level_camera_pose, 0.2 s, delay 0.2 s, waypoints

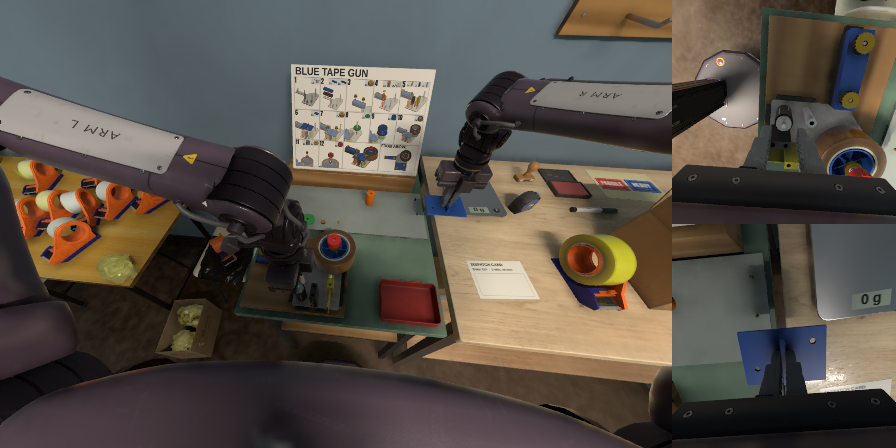R 307 458 425, 0 100 0, 100 0 -10, 5. L -87 456 194, 0 100 0, 10 0 100, 30. Base. Head 6 53. Camera 1438, 0 80 60, 100 0 0
R577615356500600500600500490005 L478614299500600500510500600030 B500500500 E500500

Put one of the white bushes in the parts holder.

R577615356499600500600501492000 L478622299501600500510500599030 E501500
